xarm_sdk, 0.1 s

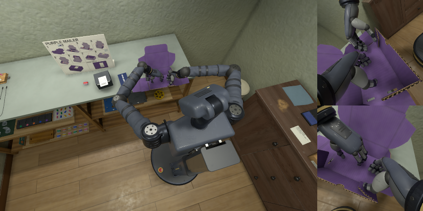R 528 -35 838, -14 35 -93, 98 -6 -17, 41, tips 16 19 125, 21 75 125, 4 75 125, -12 75 122, -28 78 109. L 574 59 817, 0 0 -100, 3 100 0, 56, tips 15 -14 124, 21 -87 125, 4 -83 125, -13 -86 122, -27 -88 109. Base. Camera -113 254 1810, 42 -14 -90, -27 -96 2
right.set_servo_cartesian([527.6, -34.9, 837.9, -169.5, -19.7, 82.8])
right.set_gripper_position(361)
right.move_thumb(16.4, 19.4, 124.6)
right.move_index(21.5, 75.2, 125.0)
right.move_middle(3.9, 75.2, 125.1)
right.move_ring(-12.4, 75.5, 122.0)
right.move_little(-27.5, 77.9, 109.4)
left.set_servo_cartesian([574.2, 59.3, 816.9, 180.0, 0.2, 178.3])
left.set_gripper_position(493)
left.move_thumb(15.1, -14.2, 123.9)
left.move_index(20.7, -86.7, 125.1)
left.move_middle(4.1, -83.1, 124.6)
left.move_ring(-12.6, -85.6, 121.5)
left.move_little(-27.4, -88.2, 109.4)
base.move(0.0, 0.0, 0.0)

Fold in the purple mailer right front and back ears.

right.set_servo_cartesian([531.3, -35.6, 839.0, -170.0, -19.6, 83.0])
right.set_gripper_position(385)
right.move_thumb(16.6, 17.2, 124.7)
right.move_middle(4.0, 75.0, 125.1)
right.move_ring(-12.4, 75.8, 122.0)
right.move_little(-27.6, 77.7, 109.4)
left.set_servo_cartesian([574.1, 63.2, 801.8, 178.9, -0.2, 178.3])
left.set_gripper_position(537)
left.move_thumb(15.1, -9.7, 124.3)
left.move_index(20.7, -85.8, 125.4)
left.move_middle(4.2, -84.1, 124.7)
left.move_ring(-12.6, -85.8, 121.5)
left.move_little(-27.3, -87.6, 109.4)
base.move(-0.1, 0.0, 0.0)
